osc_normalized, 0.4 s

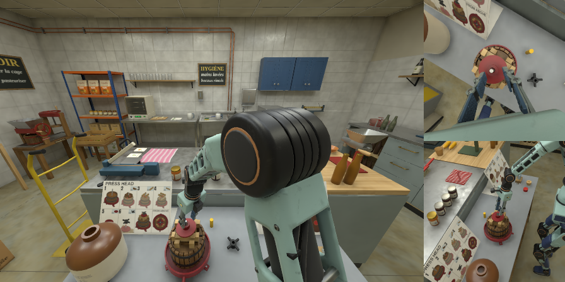R 465 240 261, 17 18 -97, 71 -71 0, 46. Base. Camera 13 136 817, 93 0 -37, 0 -100 0

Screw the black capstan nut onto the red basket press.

[0.006, -0.466, -0.055, -0.105, 0.116, -0.097, -0.23, 0.000, 0.000, 0.000]
